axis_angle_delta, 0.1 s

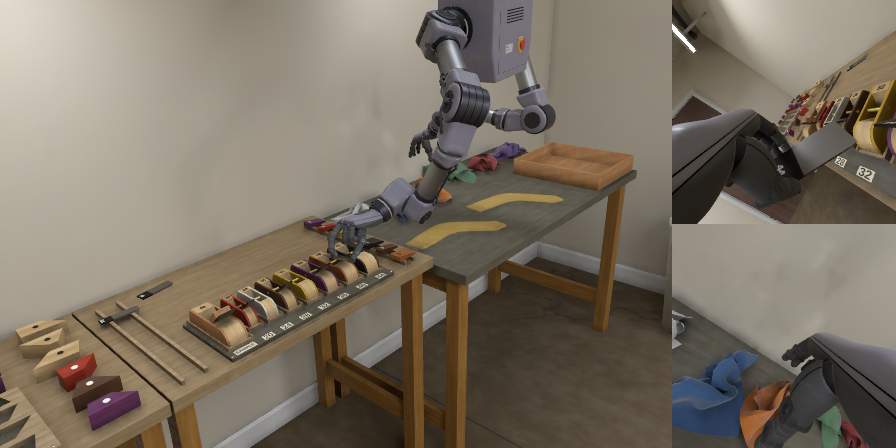R 331 -196 1022, 7 -13 -99, 94 -32 11, 96, tips 15 -12 123, 26 105 124, 5 106 125, -16 106 122, -40 102 103. L 92 636 1021, 0 53 -85, -56 -70 -44, 37, tips 15 -20 124, 23 -72 125, 5 -72 125, -12 -43 56, -28 -40 51. Base. Camera -774 1741 1698, 58 -72 -39, -80 -60 -6

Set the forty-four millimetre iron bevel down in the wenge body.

right position: -0.1 0.1 0.0; rotation: 0.98 0.16 0.10 0.1; thumb: 0.0 0.0 0.0
left position: -0.1 0.1 0.1; gripper: 2.2; thumb: 0.8 -5.3 -2.7; index: -0.2 3.0 -1.1; middle: 0.0 2.7 -1.1; ring: 0.0 0.0 0.0; little: 0.0 0.0 0.0
base: 1.6 -1.8 1.7
